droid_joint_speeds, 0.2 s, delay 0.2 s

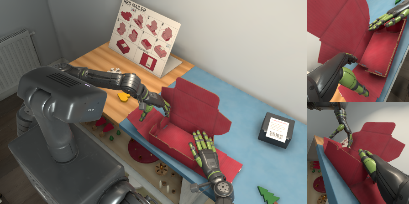R joints 18 48 -39 99 124 -26 -65, 470 -120 875, 24 63 -74, 56 53 64, 27, tips 52 105 74, 27 144 97, 5 150 106, -17 145 98, -40 121 87. L joints 72 44 -76 113 58 -70 39, 475 108 948, -6 4 -100, -87 50 7, 96, tips 15 11 123, 21 -106 124, 4 -105 125, -12 -107 122, -28 -104 102. Torso joints 437. Base. Camera -141 -454 1893, 51 47 -72, 68 -74 0

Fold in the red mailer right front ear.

[-0.14, 0.21, -0.25, 0.39, -0.30, 1.09, 0.38, 0.73, -0.006, 0.005, -0.001, 0.000, 0.000, 0.000, 0.000, 0.000, 0.000, 0.000, 0.000, 0.000, 0.000, 0.000, 0.000, 0.00, 0.00, 0.00, 0.00, 0.00, 0.00, 0.00, 0.00, 0.000, 0.000, 0.000, 0.000, 0.000, 0.000, 0.000, 0.000, 0.000, 0.000, 0.000, 0.000, 0.000, 0.000, 0.000, 0.000, 0.000, 0.000, 0.00]
